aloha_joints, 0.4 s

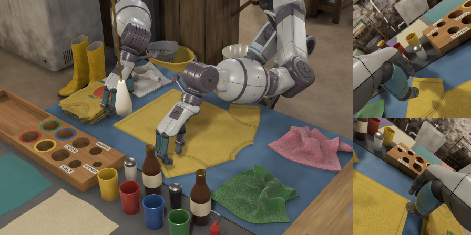R joints 125 2 -90 63 59 -67 57, 929 223 871, 0 0 -100, 98 19 0, 27, tips 22 37 152, 30 82 153, 6 86 154. L joints 94 45 -30 69 44 -77 15, 945 534 866, 0 1 -100, -98 -20 0, 36, tips 21 -30 153, 30 -86 155, 6 -86 155. Torso joints 292. Base. Camera 1669 1528 1805, -50 -67 -55, -79 62 -3
[1.635, 0.788, -0.522, 1.212, 0.766, -1.341, 0.266, 0.30, 0.021, -0.030, 0.153, 0.030, -0.086, 0.155, 0.006, -0.086, 0.155, 2.185, 0.033, -1.570, 1.105, 1.036, -1.172, 0.989, 0.23, 0.022, 0.037, 0.152, 0.030, 0.082, 0.153, 0.006, 0.086, 0.154, 0.292, 0.000, 0.000, 0.000]

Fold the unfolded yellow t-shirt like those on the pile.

[1.619, 0.784, -0.521, 1.204, 0.762, -1.322, 0.265, 0.30, 0.022, -0.030, 0.154, 0.030, -0.086, 0.155, 0.006, -0.086, 0.155, 2.170, 0.030, -1.574, 1.102, 1.022, -1.162, 0.995, 0.30, 0.022, 0.030, 0.154, 0.030, 0.086, 0.154, 0.006, 0.086, 0.155, 0.292, 0.000, 0.000, 0.000]
